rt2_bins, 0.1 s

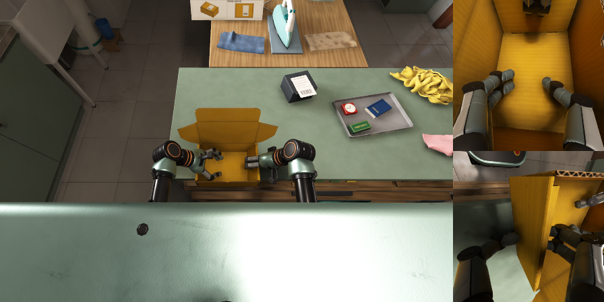R 379 -106 878, 14 46 -88, -7 89 45, 26, tips 0 -22 129, 12 21 130, -12 20 130. L 382 33 873, 11 -65 -75, -99 -2 -12, 45, tips 0 31 146, 12 -30 146, -12 -31 147. Base. Head 0 66. Camera 108 0 1628, 41 0 -91, 0 -100 0

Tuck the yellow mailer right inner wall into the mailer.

0 128 127 129 130 128 129 242 128 130 128 128 127 128 128 126 127 128 128 128 128 128 128 154 128 128 128 128 128 128 128 128 128 128 128 128 128 128
